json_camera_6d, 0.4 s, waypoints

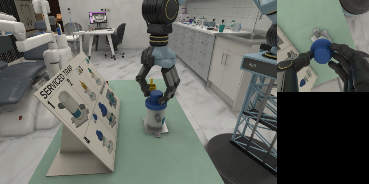R 67 5 607, 1 90 44, 88 20 -42, 53, tips 0 -38 176, 30 28 177, 0 38 179, -30 29 177. Camera 1245, -1 -89 -45
{"arm": {"position": [0.067, 0.005, 0.607], "rotation": [0.467, -0.397, 0.790, 0.884, 0.196, -0.424], "gripper": 0.053, "thumb": [0.000, -0.038, 0.176], "index": [0.030, 0.028, 0.177], "middle": [0.000, 0.038, 0.179], "ring": [-0.030, 0.029, 0.177]}}

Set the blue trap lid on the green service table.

{"arm": {"position": [0.068, 0.004, 0.608], "rotation": [0.960, -0.131, 0.246, 0.279, 0.421, -0.863], "gripper": 0.055, "thumb": [0.000, -0.040, 0.176], "index": [0.030, 0.038, 0.178], "middle": [0.000, 0.038, 0.179], "ring": [-0.030, 0.038, 0.178]}}
